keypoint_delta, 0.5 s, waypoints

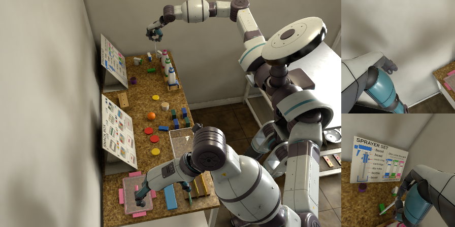R -145 1066 1716, -1 100 0, -88 -1 48, 2, tips 24 41 133, 28 70 135, 9 56 79. L -39 765 385, 0 100 0, 98 0 21, 119, tips 21 14 152, 30 -130 154, 6 -130 154. Base. Camera 1398, -2 73 68, 100 3 0

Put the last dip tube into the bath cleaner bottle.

R562487601496501501504501497t501505498i500495498m500500500 L500500500500500500500500500
